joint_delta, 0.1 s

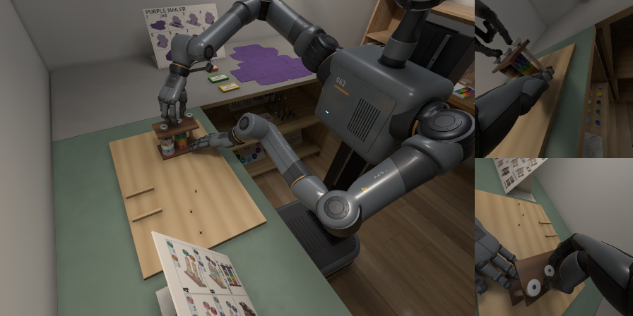R joints 100 98 -105 115 111 -40 -11, 562 -313 152, 0 -1 -100, 78 62 -1, 30, tips 17 23 124, 26 70 125, 6 70 124, -13 40 67. L joints 58 14 -78 101 25 -65 56, 446 -219 5, 4 -4 -100, -69 72 -6, 28, tips 58 -103 74, 33 -143 96, 6 -153 101, -22 -144 97. Torso joints 574. Base. Camera 707 388 660, -34 -62 -71, -90 44 5

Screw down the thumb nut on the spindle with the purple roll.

R427446598378706382159501t499500500i500501500m500500500r500500499 L509491502480541488485485t500500500i500499500m500517516r500500500 T499 B500500500
